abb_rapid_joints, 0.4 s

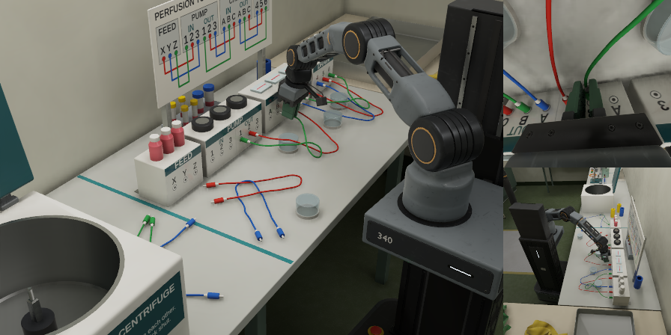R joints 115 62 60 8 49 -36, -186 -580 55, 2 -20 -98, 99 11 0, 10. Torso joints 464. Base. Camera 1169 426 903, -65 -55 -53, -64 77 -2
MoveAbsJ [114.7,61.8,59.8,7.8,48.9,-35.6], vmax, fine, tool0;
g_MoveTo 10.3;
Set_torso [464.4];
Set_base [0.0,0.0,0.0];

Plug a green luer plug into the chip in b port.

MoveAbsJ [114.0,64.2,55.2,7.4,51.0,-34.6], vmax, fine, tool0;
g_MoveTo 0.0;
